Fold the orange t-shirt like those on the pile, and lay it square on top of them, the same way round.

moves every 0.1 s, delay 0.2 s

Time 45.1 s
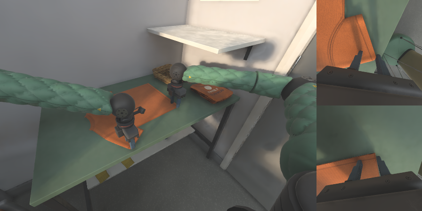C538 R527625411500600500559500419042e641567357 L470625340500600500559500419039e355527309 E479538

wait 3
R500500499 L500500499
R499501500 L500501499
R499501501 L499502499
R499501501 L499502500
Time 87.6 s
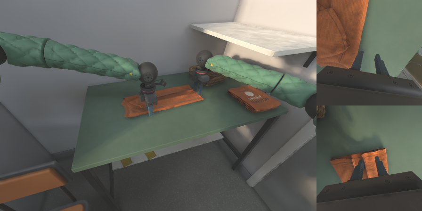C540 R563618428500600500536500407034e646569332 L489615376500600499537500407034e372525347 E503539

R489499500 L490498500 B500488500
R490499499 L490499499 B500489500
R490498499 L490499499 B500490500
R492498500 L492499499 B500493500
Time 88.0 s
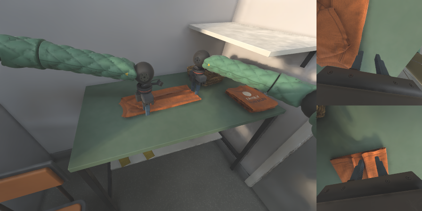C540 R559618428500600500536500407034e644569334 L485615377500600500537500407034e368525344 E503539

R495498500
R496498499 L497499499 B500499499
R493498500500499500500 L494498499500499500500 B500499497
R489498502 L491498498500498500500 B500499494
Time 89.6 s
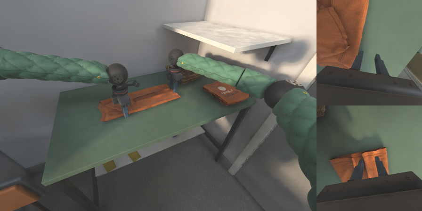C540 R524618434501600499549499413034e618569350 L458615373500600499549499413034e345528326 E503539

R469499500500496501500 L477498493500497500500 B500498480
R472499500500496501500 L480499493500497501500 B500498482
R476498500500497500500 L484499493500497501500 B500498485
R480498499500498500500 L486498494500497500500 B500499487
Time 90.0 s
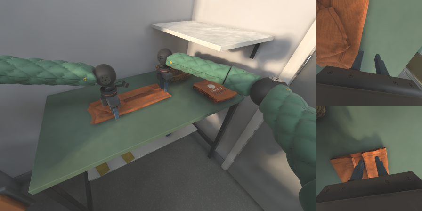C540 R509618435501600500554499416034e607569355 L447615370501600499554499416034e336530316 E503539

R485498499500498500500 L488498495500498500500 B500499489
R488498499 L492499496500499500500e498500497 B500499492
R494498499 L497499497500499500500 B500500496
R498499499 L499498498
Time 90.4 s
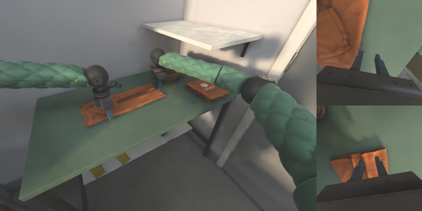C540 R500618435501600499558499418034e599569357 L440615367500600499558499418034e332532310 E503539

L500498499
hold
hold
L501498500
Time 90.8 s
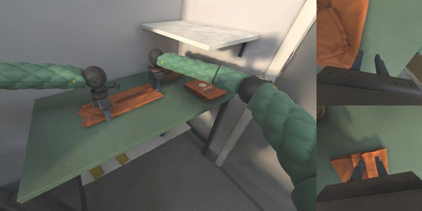C540 R498619435501600500558499418034e598569358 L439615367500600499558499419034e331532309 E503539

R501498498501503501500 L500497505500503500500
R502498497502505502503 L500496511500506500500
R503499496502506502500 L500495515500507500500
R503499495502507503500 L500494517500508500503
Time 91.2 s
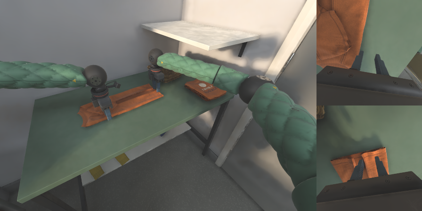C540 R498618435500600501555501417034e598569357 L439615369500600499556499417034e331532309 E503539

R503498495502509503500 L500494519500509500500
R503498495503509503500 L501494521501510500500
R503498495503510503500 L501494523501511500500e513495515
R504498495503511504500 L501493525500512500500e513496516
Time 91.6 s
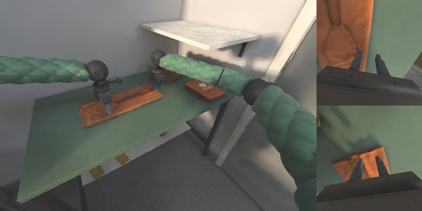C540 R499618433496600504545505411037e603571356 L439613377500600499545499411037e333531312 E503539

R504498495503511504500 L502493526500512500500e512500516
R503498494503511504503 L503494527501513500503e515501518
R503499494503512505500 L503494528501514500500e516501519
R504498495503513505504 L504494529500514500504e517500520
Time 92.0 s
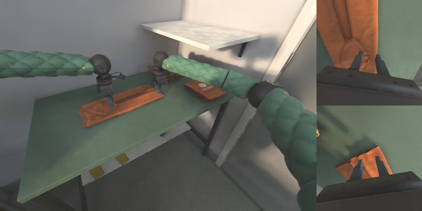C540 R500618432492599510529512405037e608572354 L439611389501600499527499404037e337530317 E503539

R504498495503513504500 L505494530500514500500
R504498495503513504500 L507495530501515500500
R503498495502514505500 L507495530501515500500
R503498495501514505500 L508496530501515501500
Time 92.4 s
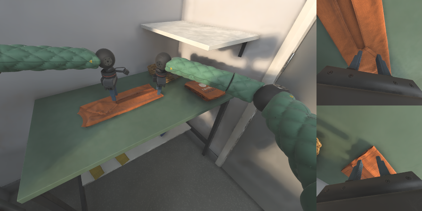C540 R501618430488598516510517402041e613575351 L441609402501600499506499400041e343529323 E503539

R503498496501513505500 L509497529501515500500
R503498497501513505500 L511497528500515500500e525502523
R502499497500513505500 L512498527500515500500e526502523
R501498498500514505500 L514498528500515499500
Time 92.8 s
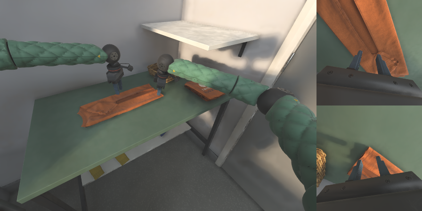C540 R502618428485596521488519403041e617578349 L444608415500600499483499401041e350529331 E503539

R501498499500513505500 L515500528500515498500
R500499499499512505500 L517501527499516497500
R501499499499513505500 L519501527498516496500
R501499500499512504500 L520502526498515495500
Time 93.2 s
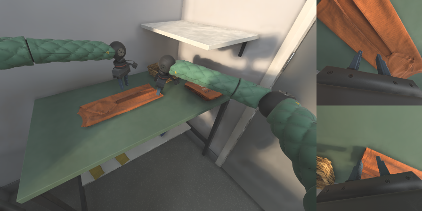C540 R502618428482595524467517407041e619580348 L450608428502600498460499408041e359530339 E503539

R501499499499512504500 L522503525497515495500
R501499499499512505500 L522504524497514495500e536515524
R501499499499511505500 L521503522497512496500
R501499499498510504500 L520503519498511497500
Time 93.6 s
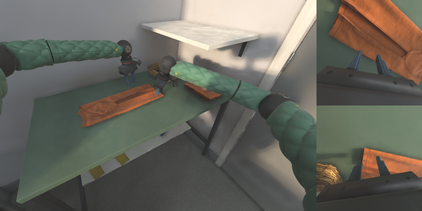C540 R502618428480595526449513415041e619583347 L459610440508599492440498420041e371535347 E503539

R500499499498509504500 L520504516498510497500
R500500500499509504500 L519504514498509498500
R500500500499509504500 L518504511498507499500
R500499499498508504500 L517504509499505500500
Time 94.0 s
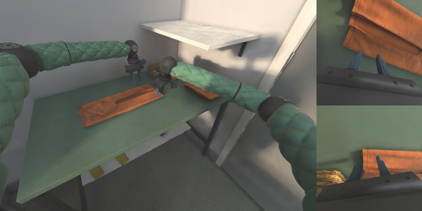C540 R502619428478594527436507424041e619585346 L467612449512598486427499431041e383539355 E503539

R500499499498508503500 L515504508499504500500
R501500499499507503500 L515504507499504501500
R500500499499506503500 L513506506499503501500
R500499499498506503500 L512506504500503501500
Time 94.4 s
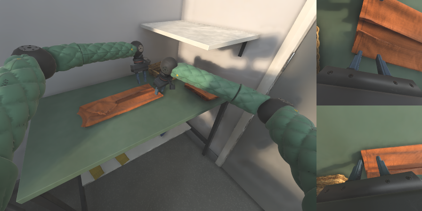C540 R502619428477593527426501432041e619588345 L474615453511598482422497438041e393543359 E503539

R500499499498505503500 L510506503500502501500
R500499499499504503500 L509505503500502502500
R500500499499504502500 L507504503
R500499499498504502500 L507503501500501501500
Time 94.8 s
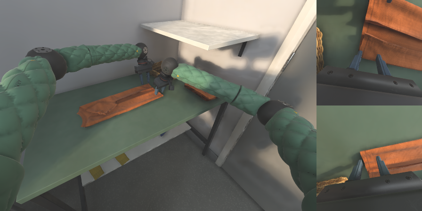C540 R502620428475593527421496439041e619589344 L479619455508598481420495441041e401545362 E503539

R500499499499502501500 L503501500
hold
L500498499500500500500
hold
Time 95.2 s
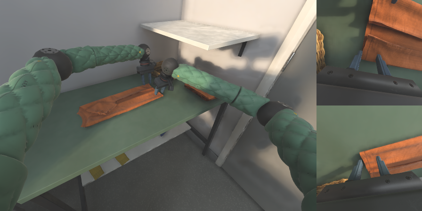C540 R502620428474593526419493442041e619591344 L481620456507598480419494442041e405546363 E503539

R500498499
hold
R501498499 L501499499
L502499499
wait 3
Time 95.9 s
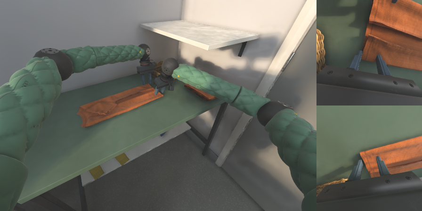C540 R502620428474593526419494442041e620590344 L481620456507598480419494442041e405546364 E503539

R500500499 L500500498
R500503499 L500502498
R500505499 L500505499
R500506499 L500506499
R500506499 L500507499
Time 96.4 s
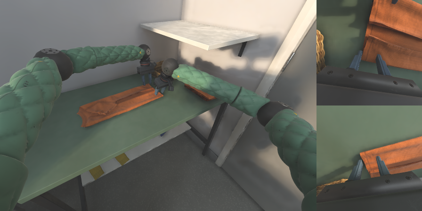C540 R502621428474593526419494442041e620591344 L482621456507598480419494442041e405546364 E503539

R500506498 L499506498
R500504498 L499505498
R499503498500500500497 L499504499500500500496
L499504498
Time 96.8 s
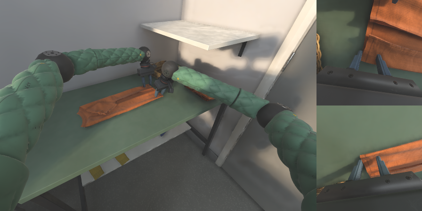C540 R502624428474593526419494442041e620592343 L482624456507598480419494442041e405548364 E503539

R498503498499500501492 L498504497499500501492
R497503498 L497504497
R496503497499500501495 L496504497499500502496
R496503497499500501500 L496504496
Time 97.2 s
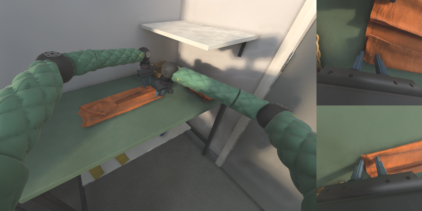C540 R502624428474593527419494442033e619593344 L481625457507598480419494442032e405549364 E503539

R497503497498500502495 L496504496498500502495
R496503497498500502500 L496503496498500503500
R497503497498500502495 L496503496498500503495
R496503497498500503500 L496504496498500503500
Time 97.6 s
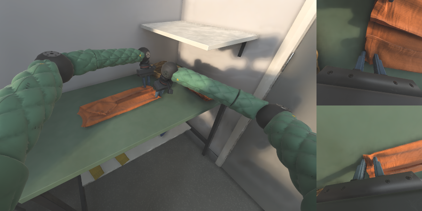C540 R501624427472593526419492442023e619594344 L480625456506598479419492442024e405549364 E503539

R497503497498500503495 L496504496497500503495
R497503497497500503500 L496503496497500504500
R497503497497500503493 L496503497497500504493e518505504
R496503497497500504493 L496503497497500504493
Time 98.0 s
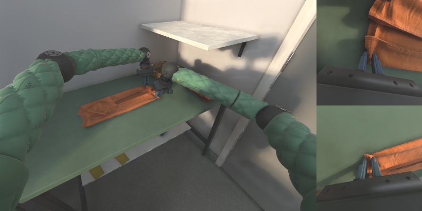C540 R500624427469592524419488442014e619595343 L479625455502597477419488442015e406548365 E503539

R497502497497500504500 L496503496497500504500
L498503496498500503500
R498502498499500501500
hold
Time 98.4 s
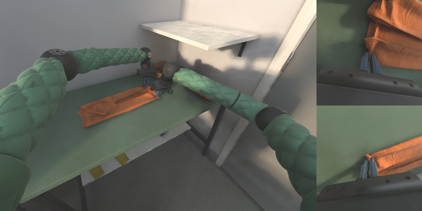C540 R499624426464591520420481443005e619597342 L478625454497596473420481443008e410547365 E503539

hold
hold
R497497498 L497497497
R496491497501500500500 L495491496
R495486496501500500495 L495486495500500499500
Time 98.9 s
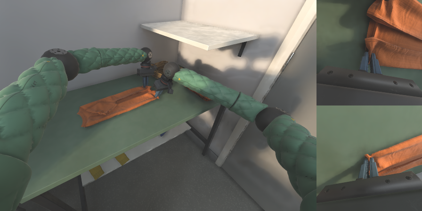C540 R498625426463591520420480443005e619597342 L478625454496596473420480443008e410547365 E503539

R495483495502500500500 L495482495501500499500
R494482494 L494481495
R494482494502500501500 L494482494500500499500
R493482494502501501500 L493483494500500499500
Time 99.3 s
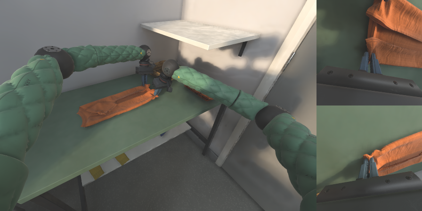C540 R497620424463591521420481443004e619595342 L476620452496596473420481443008e406544363 E503539

R492482494502501500500 L492482494501500499500
R491480493502500500500 L491480493
R490480492502500500500 L490479492
R489480491502500500500 L489479491500500499500
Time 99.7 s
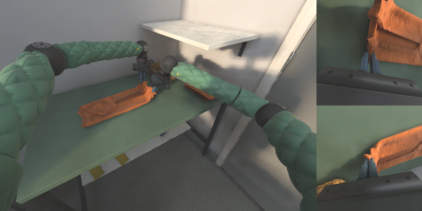C540 R493613422463590524420482443003e618592344 L473613450498596474420482443008e400540362 E503539

R488479491502500500500 L489479491501500498500e492493496
R487479490503500500500 L487479490
R487480489504501500500 L486479489501500498500
R486480489504501499500 L486480489502500497500
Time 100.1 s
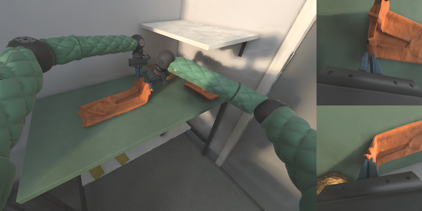C540 R489604419463589527420484442003e616588346 L468604447499597475420484443008e393535359 E503539

R484479488504500498500 L484480488503500496500
R482480487505500497500 L483480487503500496500
R482481486505500498500 L482481486502500496500
R482482486505500498500 L482482485502500496500
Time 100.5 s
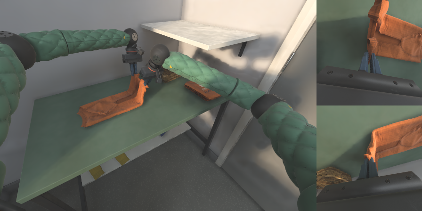C540 R482596414465588532419489442003e612584349 L462596443503597478419490442008e383531353 E503539

R481484485505500498500 L481483485503500496500
R479485484506500497500 L480484484503500496500
R479486484506500497500 L479486484503500496500
R479488483505500497500 L478488484503500496500e478502485
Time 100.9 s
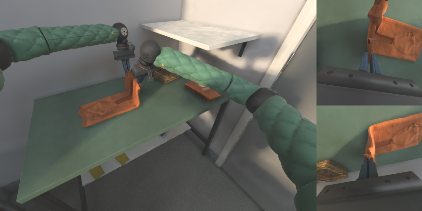C540 R474589408468586539419496442003e606579353 L453589437509598482419497442008e370529346 E503539

R478489483505500497500 L478490483503500496500e477503483
R477492483505500497500 L478492482503500496500e477506483
R479495484504500497500 L479494484502500496500e479509484
R488496489502500498500 L487495490501500497500e490507493
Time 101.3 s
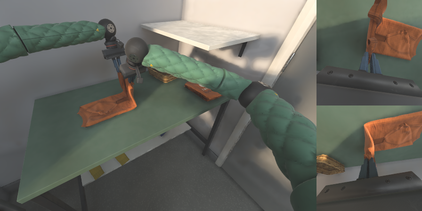C540 R464584402472584546419505442003e598574356 L444584430515598487419505442008e357529337 E503539

R497498496 Le500505501
hold
hold
hold
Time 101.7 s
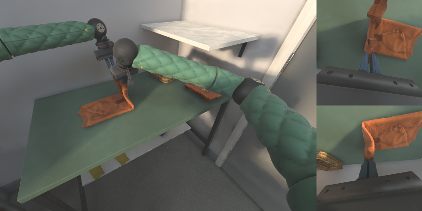C540 R458583398475583549419510442003e593572359 L438583426520597489419510442008e351530331 E503539

hold
R500498498 L500498498
L500498498
hold
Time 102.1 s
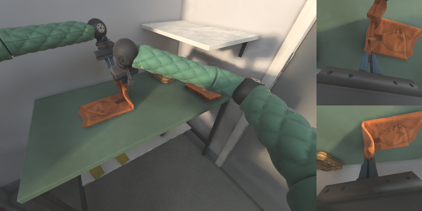C540 R458583398474583549419509442003e592572358 L438583426520597489419510442008e350530331 E503539

hold
hold
L501498499
hold
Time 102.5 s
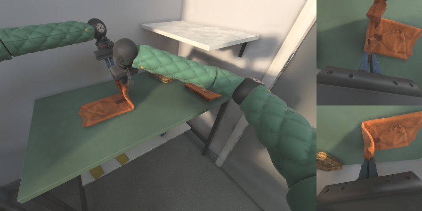C540 R458583398474583549419509442003e592572358 L438583426520597489419510442008e350530331 E503539

R495498494501500499500 L495498495501500499500
R485499487502500497500 L486498489503500498500
R477500483503500496500 L478499484503500496500
R474501481504500496500 L476501482503500495500
R477502482504500496500 L478503482503500496500
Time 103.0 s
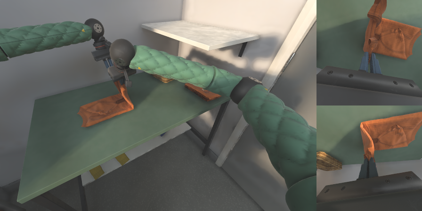C540 R455583395476583550419511442003e588571359 L434583424521597491419512442008e346531327 E503539

R479505483503500496500 L480505484503500496500e482509480
R479507484503500496500 L481507485502500496500
R479510483503500496500 L480509484503500496500
R479510484503500496500 L480510484503500496500
